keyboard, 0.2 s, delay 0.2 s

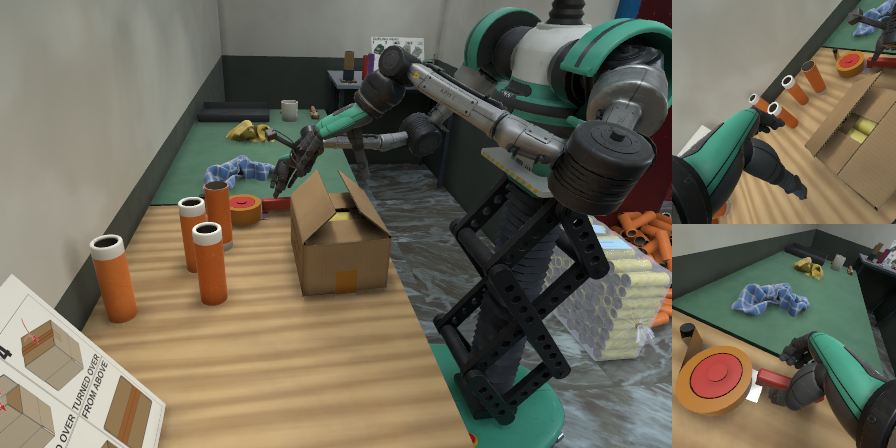R -155 522 1195, -38 92 -6, -19 -1 98, 47, tips 15 16 125, 21 77 125, 4 78 125, -12 79 121, -27 80 109. L 9 305 797, 0 100 1, 99 0 -17, 96, tips 15 12 123, 21 -101 126, 4 -106 126, -13 -106 122, -28 -104 103. Base. Camera 599, 2 47 88, 100 -4 0

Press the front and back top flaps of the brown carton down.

R> a1 f11 s1 q1 x1 thumb 0 2 0 ring 0 -2 0 little 0 -3 0
